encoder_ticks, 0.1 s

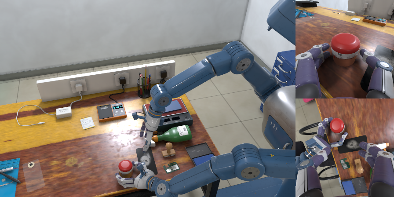R joints 142 -7 76 9 -47 103, 684 -160 155, 30 5 -95, -21 -97 -12, 72, tips 0 -45 145, 12 44 146, -12 44 147. L joints 100 -18 48 112 -41 -39, 774 -130 24, 52 -79 -32, -83 -56 0, 75, tips 0 47 146, 12 -45 147, -12 -46 147. Torso joints 559. Camera 864 622 1061, -19 -74 -64, -97 25 -1
3664,1966,2917,2155,1515,3223,72,0,-45,145,12,44,146,-12,44,147,3189,1844,2597,3320,1585,1606,75,0,47,146,12,-45,147,-12,-46,147,559

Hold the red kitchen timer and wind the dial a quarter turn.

3663,1966,2917,2155,1515,3224,72,0,-46,145,12,44,146,-12,44,147,3189,1844,2597,3320,1584,1606,82,0,50,146,12,-49,147,-12,-49,147,559
